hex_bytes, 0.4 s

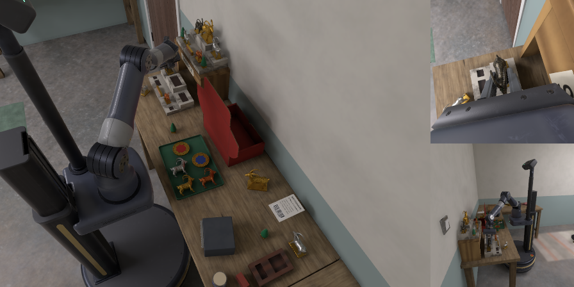R -230 1039 1319, -16 82 54, 89 -12 44, 25. Base. Camera 1147, 1 79 61, 100 -2 0

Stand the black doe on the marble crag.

7AD8237E9800800800FDE800800800
